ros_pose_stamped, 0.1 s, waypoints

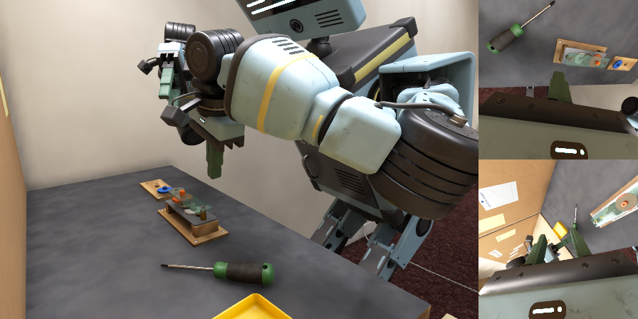R 527 14 284, 34 63 -70, -33 -61 -72, 46. L 480 145 164, -5 -30 -95, 15 -95 29, 0. Base. Camera 658 641 322, -41 -88 -25, -91 42 -2
right_pose: {position: {x: 0.5274, y: 0.0143, z: 0.2843}, orientation: {x: -0.893, y: 0.225, z: -0.093, w: 0.378}}
right_gripper: {position: 0.0460}
left_pose: {position: {x: 0.4800, y: 0.1446, z: 0.1644}, orientation: {x: 0.986, y: 0.072, z: -0.037, w: 0.149}}
left_gripper: {position: 0.0000}
base: {forward: 0.0000, left: 0.0000, turn_left: 0.000}

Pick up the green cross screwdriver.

right_pose: {position: {x: 0.5273, y: 0.0136, z: 0.2841}, orientation: {x: -0.893, y: 0.225, z: -0.093, w: 0.378}}
left_pose: {position: {x: 0.4794, y: 0.1448, z: 0.1642}, orientation: {x: 0.986, y: 0.069, z: -0.035, w: 0.150}}
base: {forward: -0.0005, left: -0.0003, turn_left: 0.000}
